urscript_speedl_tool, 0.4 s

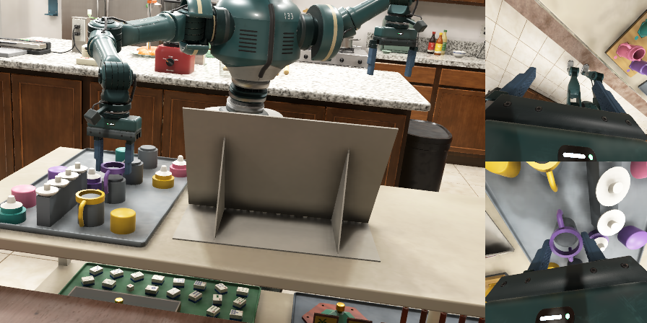R -262 409 1215, -1 100 0, -99 -1 14, 57. L 430 184 1576, 0 100 0, -96 0 -29, 110. Base. Camera 494, 2 29 96, 100 -8 0

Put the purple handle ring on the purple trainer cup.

speedl(in_tool([-0.028, -0.030, -0.200, 0.02, 0.00, -0.06]), a=5) # right
rq_move(147) # right
speedl(in_tool([0.000, 0.000, 0.000, 0.00, 0.00, 0.00]), a=5) # left
rq_move(0) # left
set_base([0.000, 0.000, 0.000])
